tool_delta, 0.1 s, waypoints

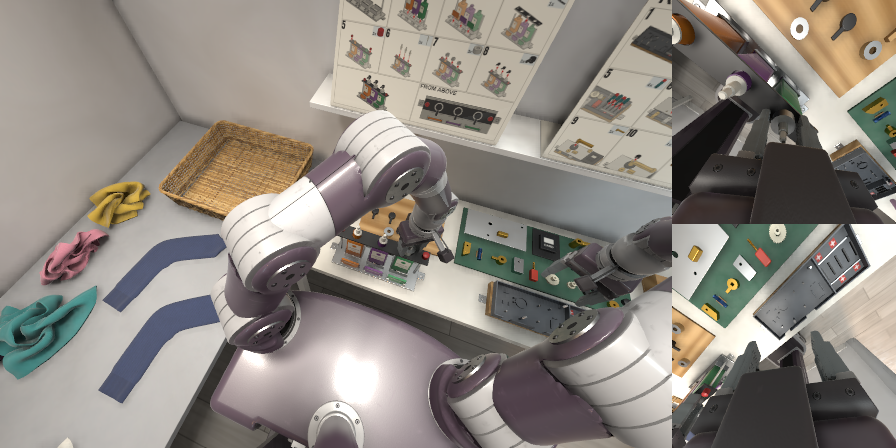R 523 605 194, -1 100 1, 59 1 -80, 74. L 200 670 320, 0 100 1, 97 0 23, 40. Base. Camera 820, 0 86 51, 100 0 0

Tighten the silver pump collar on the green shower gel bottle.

R500500500500500500500 L499500500500500427501 B500501500
